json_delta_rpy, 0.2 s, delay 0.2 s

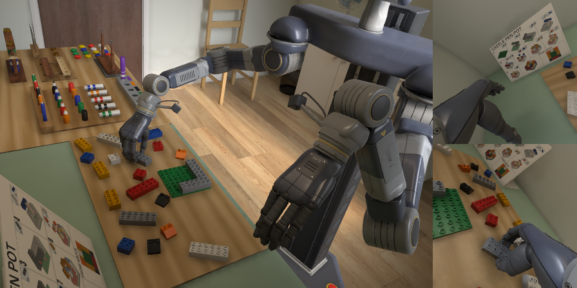R 475 -414 29, 0 0 -100, 95 33 0, 29, tips 15 24 125, 24 68 126, 7 68 126, -10 40 66, -21 39 59. L 547 186 288, 0 0 -100, -100 0 0, 96, tips 15 12 123, 21 -106 124, 4 -106 125, -13 -107 122, -28 -104 102. Base. Camera 962 393 718, -61 -57 -55, -74 66 12

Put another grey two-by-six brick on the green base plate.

{"right": {"position": {"x": -1.5, "y": 19.5, "z": 22.3}, "rotation": {"roll": 0.1, "pitch": 0.1, "yaw": -3.8}, "grip": 0.12, "thumb": {"thumb_x": 1.5, "thumb_y": 13.5, "thumb_z": -6.9}, "index": {"index_x": -0.7, "index_y": -6.5, "index_z": -3.0}, "middle": {"middle_x": -0.4, "middle_y": -6.3, "middle_z": -3.3}, "ring": {"ring_x": 0.0, "ring_y": 0.0, "ring_z": -1.0}, "little": {"little_x": 0.5, "little_y": 0.0, "little_z": -1.0}}, "left": {"position": {"x": 0.0, "y": -0.3, "z": 0.1}}}
